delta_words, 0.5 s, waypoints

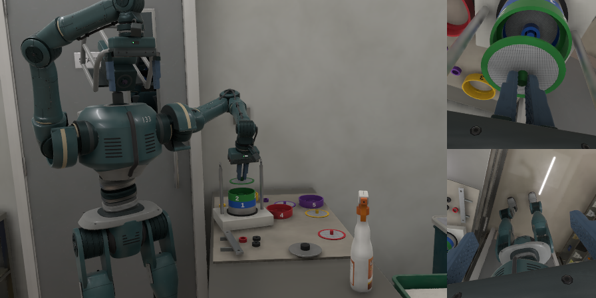R -230 29 1112, 0 100 0, -84 0 -55, 110. L 57 405 1604, -8 94 34, -97 1 -25, 11. Base. Camera 601, -1 18 98, 100 3 0

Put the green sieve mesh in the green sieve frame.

R right 0 L left 2 down 31 near 11 ccw 1 close 3 B500500500
